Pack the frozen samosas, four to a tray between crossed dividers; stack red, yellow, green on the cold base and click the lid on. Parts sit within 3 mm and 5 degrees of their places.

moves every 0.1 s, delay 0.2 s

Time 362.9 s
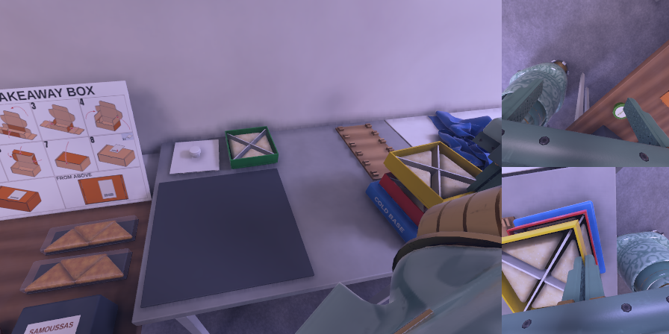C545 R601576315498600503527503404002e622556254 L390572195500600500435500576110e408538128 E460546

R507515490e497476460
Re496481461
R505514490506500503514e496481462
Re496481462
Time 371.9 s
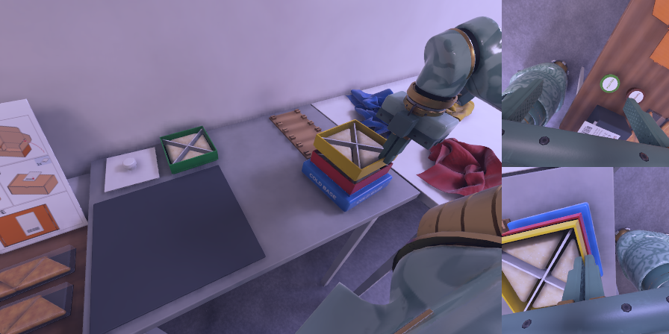C545 R572578340493600504550507414002e623546288 L390572195500600500435500576110e408538128 E460546

R500502500
R502500499
R503499499501500500500
R502499499501500499500
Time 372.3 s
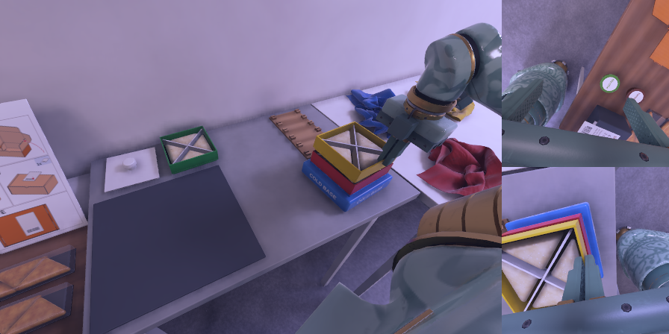C545 R572580340492600504550507414002e623547287 L390572194500600500435500576110e408538128 E460546

R500500500500500498500
R499501500499500497500
R499501500499500497500
R499500500
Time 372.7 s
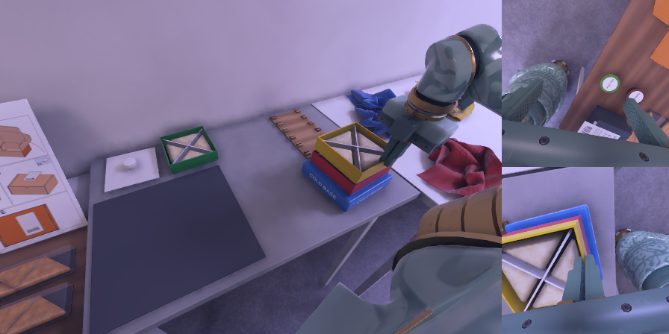C545 R573580340494600504550507414002e623547287 L390572195500600500435500576110e408538128 E460546

R499500500
hold
R500500500500500500514
hold
